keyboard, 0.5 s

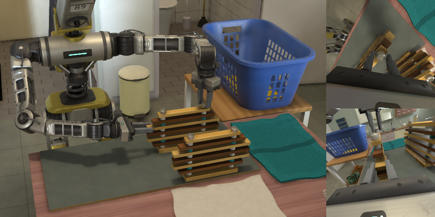R -50 982 1608, 95 11 29, 29 0 -96, 27. L 169 905 1672, 0 100 0, 69 0 -73, 33. Base. Camera 1112, 0 49 87, 100 -1 0

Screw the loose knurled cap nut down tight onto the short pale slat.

R> x4 L> a1 e30 x10
